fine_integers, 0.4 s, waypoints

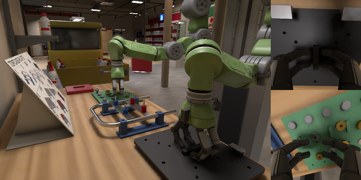R 500 -285 27, 0 0 -100, -30 -95 0, 30, tips 18 -23 131, 18 23 131, -18 23 130, -18 -23 131. L 492 250 9, 0 0 -100, 0 100 0, 24, tips 18 20 131, 18 -20 131, -18 -20 131, -18 20 131. Base. Camera 818 536 302, -44 -85 -28, -89 46 0
50027,-28507,2698,31030,-4836,77,2956,1843,-2271,13098,1842,2285,13084,-1842,2257,13043,-1842,-2267,13057,49227,25043,873,33,-31406,-37,2380,1842,1970,13060,1842,-2010,13075,-1842,-1997,13087,-1843,2007,13075,0,0,0

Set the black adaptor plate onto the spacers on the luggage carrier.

50054,-28529,2682,31033,-4837,74,3040,1843,-2337,13099,1842,2195,13013,-1842,2241,13058,-1842,-2250,13072,49250,25038,882,33,-31411,-32,1068,1842,1330,13059,1842,-1213,13077,-1842,-1201,13090,-1842,1210,13077,-7,-11,-1
